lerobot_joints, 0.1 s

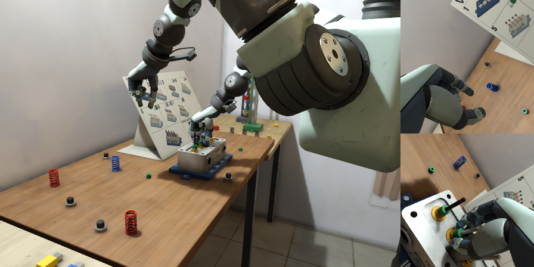R joints 118 12 53 109 34 15 -32, 488 20 86, 1 -1 -100, 81 58 0, 12, tips 13 26 104, 20 52 105, 5 50 105, -8 35 51. L joints 151 24 34 118 48 -1 3, 510 199 216, -1 0 -100, -98 -22 1, 13, tips 12 -21 104, 13 -57 106, 5 -36 62, -8 -33 55. Torso joints 715. Base. Camera -137 584 350, 72 -64 -27, -66 -75 3
{"right_j1.pos": 118.0, "right_j2.pos": 11.7, "right_j3.pos": 52.8, "right_j4.pos": 108.6, "right_j5.pos": 33.5, "right_j6.pos": 15.4, "right_j7.pos": -32.2, "right_grip.pos": 15, "right_thumb_x.pos": 12.7, "right_thumb_y.pos": 25.9, "right_thumb_z.pos": 104.4, "right_index_x.pos": 20.4, "right_index_y.pos": 51.8, "right_index_z.pos": 105.4, "right_middle_x.pos": 4.9, "right_middle_y.pos": 50.1, "right_middle_z.pos": 105.1, "right_ring_x.pos": -8.4, "right_ring_y.pos": 34.8, "right_ring_z.pos": 51.1, "left_j1.pos": 150.9, "left_j2.pos": 24.1, "left_j3.pos": 33.9, "left_j4.pos": 117.6, "left_j5.pos": 47.9, "left_j6.pos": -0.9, "left_j7.pos": 3.0, "left_grip.pos": 16, "left_thumb_x.pos": 12.4, "left_thumb_y.pos": -21.2, "left_thumb_z.pos": 104.2, "left_index_x.pos": 13.0, "left_index_y.pos": -57.3, "left_index_z.pos": 105.6, "left_middle_x.pos": 4.9, "left_middle_y.pos": -36.0, "left_middle_z.pos": 61.7, "left_ring_x.pos": -8.3, "left_ring_y.pos": -33.5, "left_ring_z.pos": 55.3, "t1.pos": 714.7, "forward.pos": 0.0, "left.pos": 0.0, "turn_left.pos": 0.0}

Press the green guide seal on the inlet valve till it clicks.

{"right_j1.pos": 118.0, "right_j2.pos": 11.7, "right_j3.pos": 52.8, "right_j4.pos": 108.6, "right_j5.pos": 33.5, "right_j6.pos": 15.4, "right_j7.pos": -32.2, "right_grip.pos": 19, "right_thumb_x.pos": 12.8, "right_thumb_y.pos": 24.3, "right_thumb_z.pos": 104.4, "right_index_x.pos": 20.4, "right_index_y.pos": 53.6, "right_index_z.pos": 105.4, "right_middle_x.pos": 4.9, "right_middle_y.pos": 53.1, "right_middle_z.pos": 105.1, "right_ring_x.pos": -8.4, "right_ring_y.pos": 33.8, "right_ring_z.pos": 53.6, "left_j1.pos": 150.9, "left_j2.pos": 24.1, "left_j3.pos": 33.9, "left_j4.pos": 117.6, "left_j5.pos": 47.9, "left_j6.pos": -0.9, "left_j7.pos": 3.0, "left_grip.pos": 16, "left_thumb_x.pos": 12.6, "left_thumb_y.pos": -21.5, "left_thumb_z.pos": 104.2, "left_index_x.pos": 12.9, "left_index_y.pos": -57.0, "left_index_z.pos": 105.6, "left_middle_x.pos": 4.8, "left_middle_y.pos": -36.1, "left_middle_z.pos": 62.0, "left_ring_x.pos": -8.3, "left_ring_y.pos": -33.6, "left_ring_z.pos": 54.8, "t1.pos": 714.7, "forward.pos": 0.0, "left.pos": 0.0, "turn_left.pos": 0.0}
